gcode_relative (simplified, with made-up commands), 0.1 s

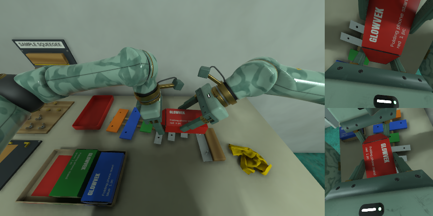R 442 -67 962, 1 69 -72, 100 -2 -1, 76. L 443 8 928, -1 -25 -97, -100 0 1, 60. Base. Camera 209 0 1239, 71 1 -71, 1 -100 0

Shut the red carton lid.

T1 G91 G1 X0.0 Y0.0 Z0.0 A0.0 B0.0 C0.0 S66.8
T2 G91 G1 X0.4 Y-3.0 Z-0.1 A-3.5 B-0.1 C0.0 S56.7
